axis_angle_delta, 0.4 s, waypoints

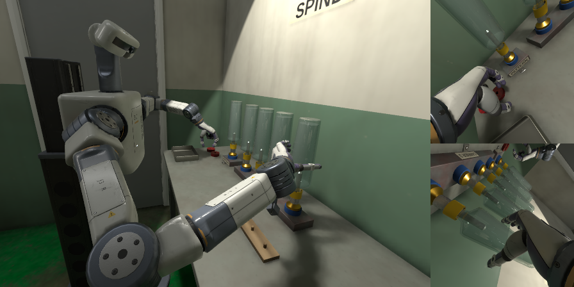R 664 -223 946, 96 28 -2, -28 96 -1, 96, tips 15 -13 123, 21 98 127, 5 105 125, -12 105 122, -27 97 106. L 440 340 813, 0 0 -100, -100 0 0, 44, tips 16 -17 124, 24 -76 125, 6 -77 125, -10 -40 66, -21 -39 59. Base. Camera 304 -748 1166, 15 94 -30, 99 -15 4

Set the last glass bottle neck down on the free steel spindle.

right position: -6.4 -1.9 0.2; rotation: -0.70 -0.71 0.09 0.2; thumb: 0.0 0.1 0.0; index: 0.0 0.7 -0.2; middle: -0.1 0.1 0.0; ring: 0.0 0.2 0.0; little: -0.1 0.7 -0.4
left position: 0.0 0.0 0.1; rotation: -0.10 -0.56 -0.82 0.1; thumb: 0.0 0.0 0.0; index: 0.0 0.0 0.0; middle: 0.0 0.0 0.0; ring: 0.0 0.0 0.0; little: 0.0 0.0 0.0
